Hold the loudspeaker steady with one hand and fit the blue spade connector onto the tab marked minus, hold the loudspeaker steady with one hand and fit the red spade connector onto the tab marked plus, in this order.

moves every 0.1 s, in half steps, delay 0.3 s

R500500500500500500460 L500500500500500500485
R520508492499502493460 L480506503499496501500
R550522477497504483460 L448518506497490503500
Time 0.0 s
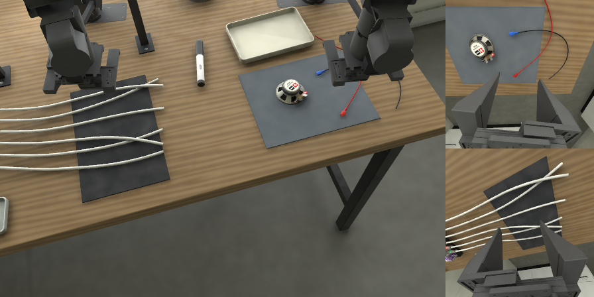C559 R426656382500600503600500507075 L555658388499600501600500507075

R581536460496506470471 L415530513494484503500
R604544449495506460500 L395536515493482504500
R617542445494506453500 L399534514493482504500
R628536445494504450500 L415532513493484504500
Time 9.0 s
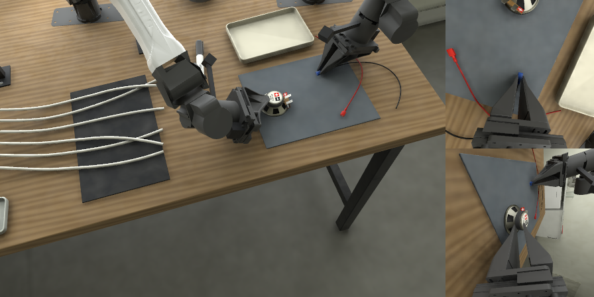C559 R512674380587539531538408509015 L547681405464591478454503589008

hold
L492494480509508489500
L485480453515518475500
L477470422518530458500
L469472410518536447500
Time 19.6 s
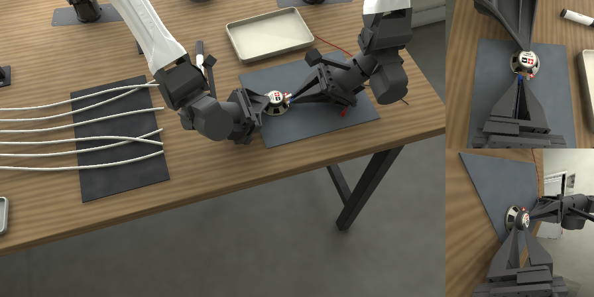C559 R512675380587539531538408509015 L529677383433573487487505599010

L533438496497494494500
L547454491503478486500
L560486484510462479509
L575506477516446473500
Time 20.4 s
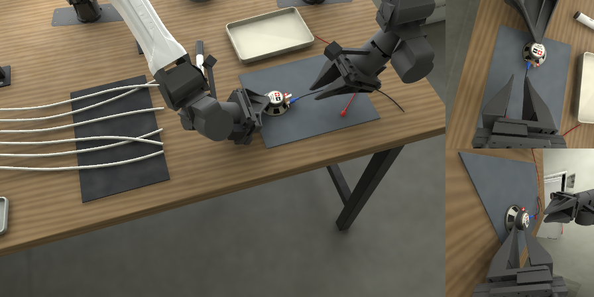C559 R512675380587539531538408509015 L541670380446582479465501594023

L534504495502478490500
hold
L510496499
hold
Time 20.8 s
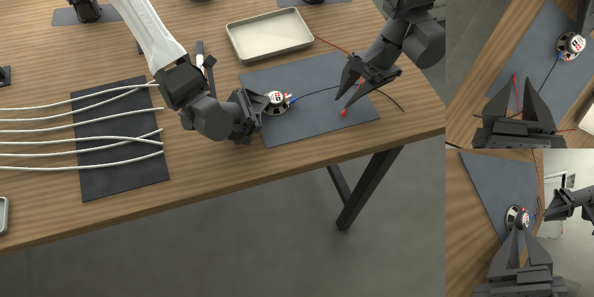C559 R512675380587539531538408509015 L555672376467590471437502577023

hold
hold
L506520500499498499500
L508542503501498499500
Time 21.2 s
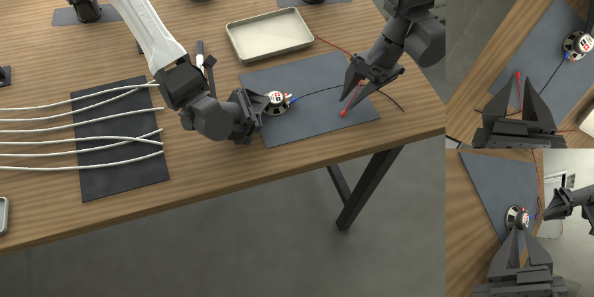C559 R512675380587539531538408509015 L557673376469590470434502575023

L507546504
L506538503
L504530507
L504528510506498500500
L504522510
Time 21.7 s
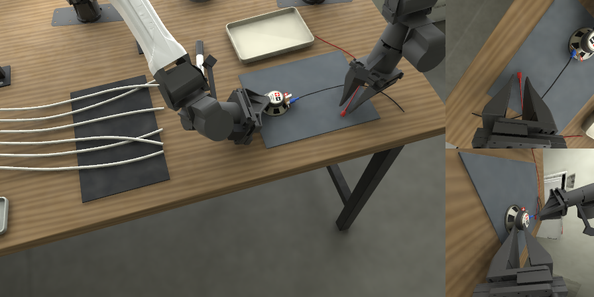C559 R512675380587539531538408509015 L557677376470590470434503575023

L504516507504500499500
L504516507504500499477
hold
hold
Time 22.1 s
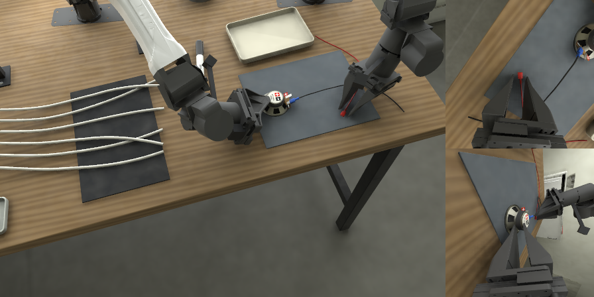C559 R512675380587539531538408509015 L558680376470591470433503575023

hold
hold
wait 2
L501516507
hold
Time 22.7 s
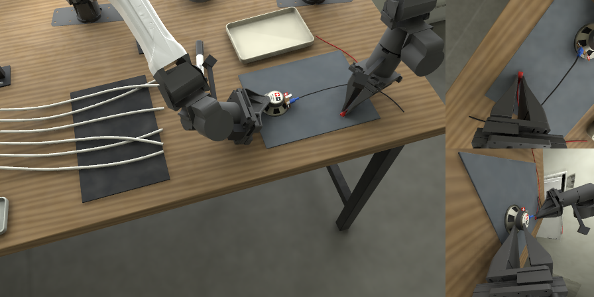C559 R512675380587539531538408509015 L558680376470591470433503574008

hold
L501472504490500498500
L494432500477504494500
L465420504483518483500
L435438508505534470500
L415472519523546461500
L418492527532550455500
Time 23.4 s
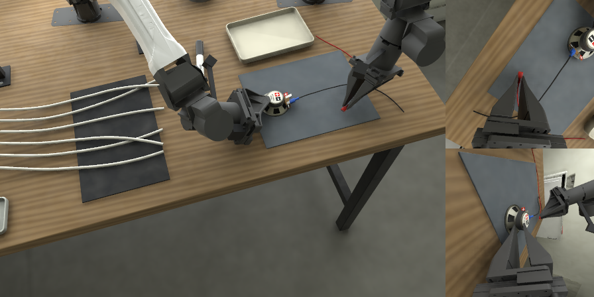C559 R512675380587539531538408509015 L557673376472589464435510575008

L432502536532548455500
L439502540527546457500
L450510535520540464500
L463522525516530473500
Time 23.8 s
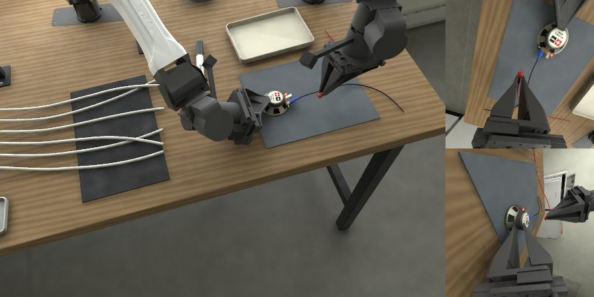C559 R512675380587539531538408509015 L541668380491599489466508594008

L476534512510518485500
L487536504
L492530500503502497500
L497524503
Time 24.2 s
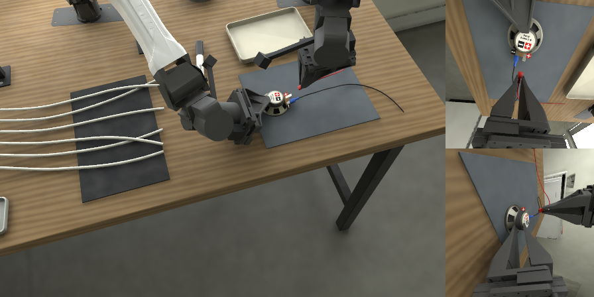C559 R512675380587539531538408509015 L532671386508600497486504599008

hold
hold
hold
hold
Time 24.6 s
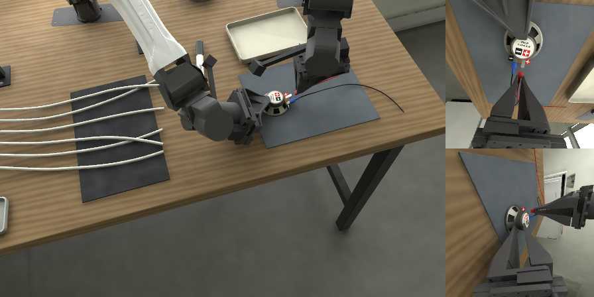C559 R512675380587539531538408509015 L531675386509600498488503599008

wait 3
L497506503499500499500
L496504501
L494504503
L497506503
hold
hold
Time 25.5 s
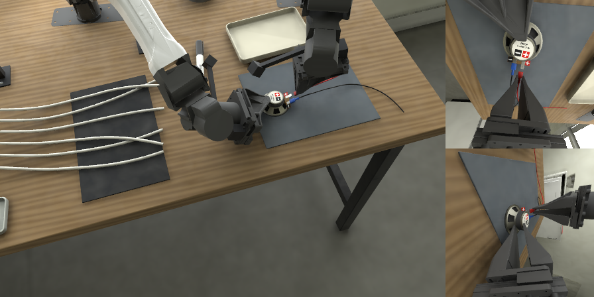C559 R512675380587539531538408509015 L531675386510600498488503599008

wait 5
L497498497
L496496496501500499500
L493498493
L490502490499500499500
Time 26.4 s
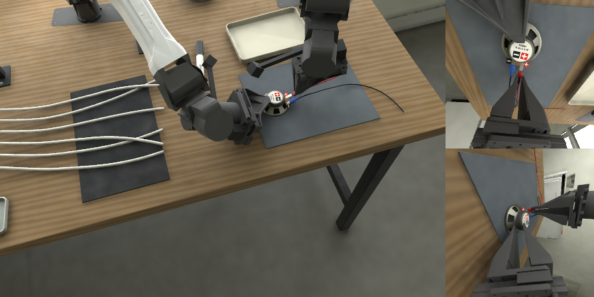C559 R512675380587539531538408509015 L530676387510600498488503599008

hold
L496506496
hold
hold
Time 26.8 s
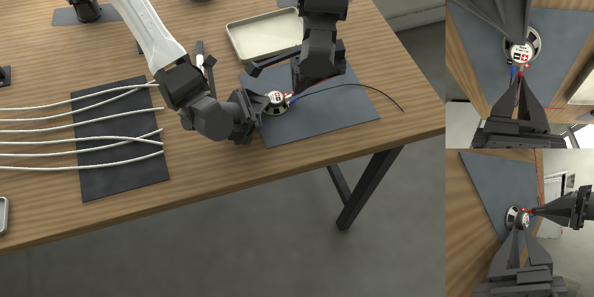C559 R512675380587539531538408509015 L529676386510600498488503599008

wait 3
L503502497499498501500
L507500502497498500500
L500506503499500501500
L491510503501500501500
L491510503
hold
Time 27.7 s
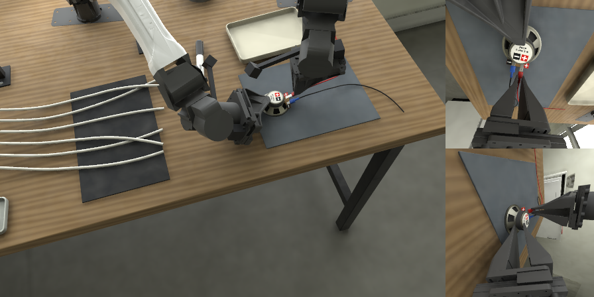C559 R512675380587539531538408509015 L530676386510599498488504599008

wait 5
R501576527507500521500 L451510495498504518500
R511590551510494524500 L410510487497510537500
R516602571512492527500 L377504486495514552500
R521614588514488528500 L352500485495516564500
R521616591 L346498485493518565500
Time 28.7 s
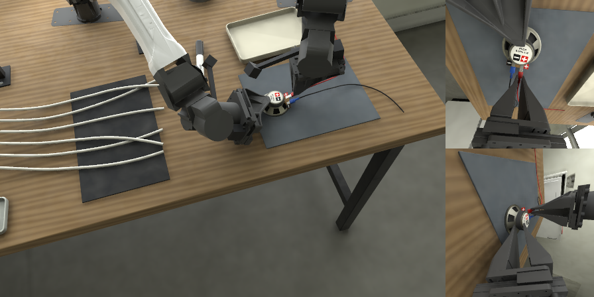C559 R512675380587539532538408509015 L529676386509600497488504599008

R520612587 L356498487495516561500
R513600565511492526500 L391502489497512545500
R506586541508498523500 L432504493498508527500
R498574521505502520500 L467506498500504511500
R491566506503504517500 L497506503503500500510
R490564504 L501506504501500499506
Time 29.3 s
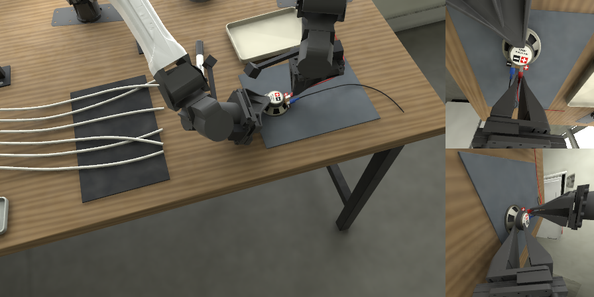C559 R512675381587539532538408509015 L528676386508600497488504599008

R490564504503504517500
hold
L496504501500500506500
L500498500497500520500
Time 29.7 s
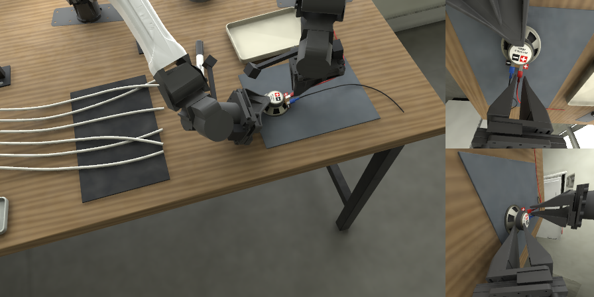C559 R512675380587538532538408508015 L529677386511599498488504599014

L503492500494502537500
L507490499491502551500
L506492497488502556500
L504500501491502559500
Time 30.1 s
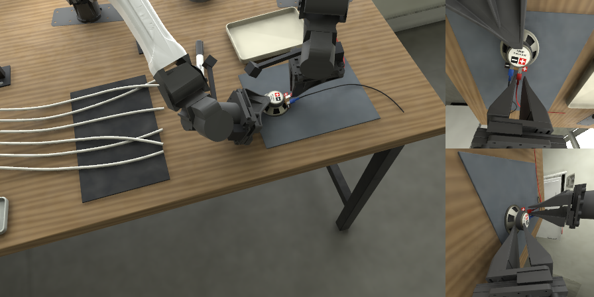C559 R512675380587538532538408508015 L529677386503600497488503599014

L503506506493502562500
L503510506495502558500
L503512506495502552500
L504508504498502538500
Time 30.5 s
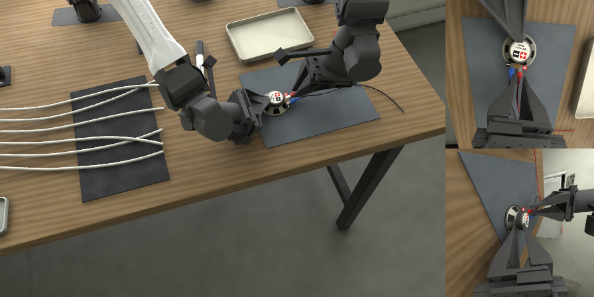C559 R512675380587538532538408508015 L530676386465593492488504599014

L504506504500502525500
L503506503500500514500
hold
hold
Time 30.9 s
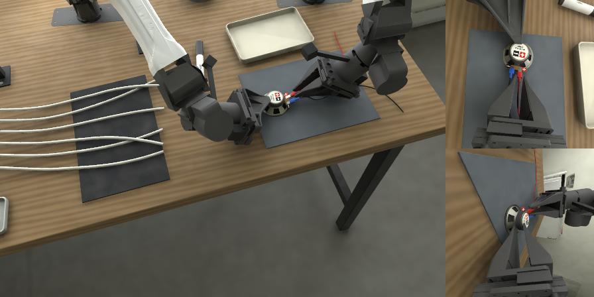C559 R512675380587538532538408508015 L531677387438578490489504599014

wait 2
L494498500497498500500
L487492498493498501500
L490490498492498500500
L490490498492500500500
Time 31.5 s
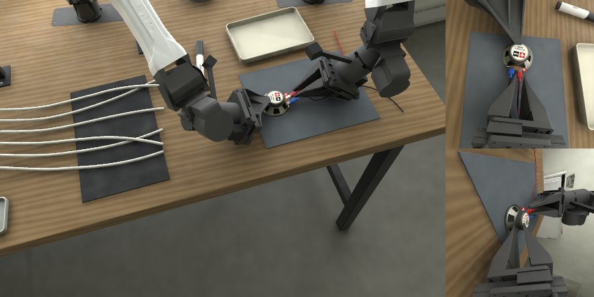C559 R512675380587538532538408508015 L531677387435575489488504599014

hold
L494492497496500501500
hold
L496492499499500501486
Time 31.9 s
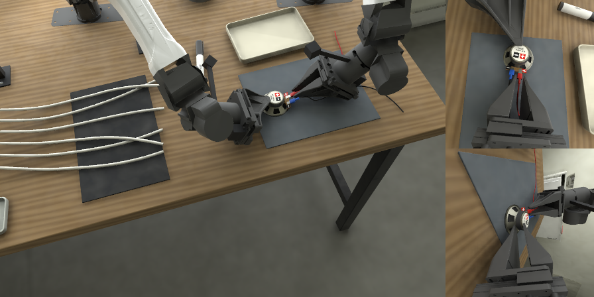C559 R512675380587538532538408508015 L530677387436575486487508599014

hold
hold
hold
hold
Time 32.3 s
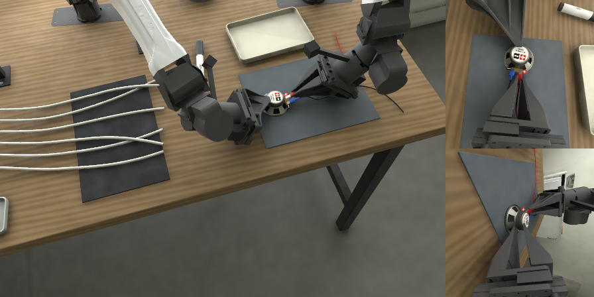C559 R512675380587538532538408508015 L530677387436575485487508599008

hold
R498570516504502518500 L486502503503502500500
R505580528504500521500 L476510507508506503500
R513594545504496524500 L462514512511510506500
R523610564507494527500 L447518520513514507500
R528632584507490533500 L432524530513518510500
R533654599507486538500 L419530537515520513500
